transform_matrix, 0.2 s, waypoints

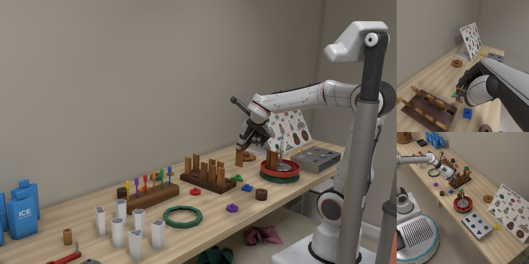R 580 -73 186, 46 14 -88, 28 -96 0, 3, tips 22 54 177, 34 79 178, 9 78 178, -14 58 83, -30 58 74. Base. Camera -537 1112 734, 73 -62 -29, -64 -77 2
matrix: 0.843 0.281 0.459 0.580 0.245 -0.960 0.138 -0.073 0.479 -0.004 -0.878 0.186; gripper: 0.003; thumb: 0.022 0.054 0.177; index: 0.034 0.079 0.178; middle: 0.009 0.078 0.178; ring: -0.014 0.058 0.083; little: -0.030 0.058 0.074
base: 0.000 0.000 0.000

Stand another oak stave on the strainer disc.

matrix: 0.804 0.388 0.450 0.560 0.347 -0.921 0.175 -0.114 0.483 0.015 -0.876 0.208; gripper: 0.001; thumb: 0.023 0.077 0.169; index: 0.031 0.069 0.174; middle: 0.008 0.066 0.172; ring: -0.014 0.058 0.081; little: -0.030 0.058 0.073
base: 0.000 0.000 0.001
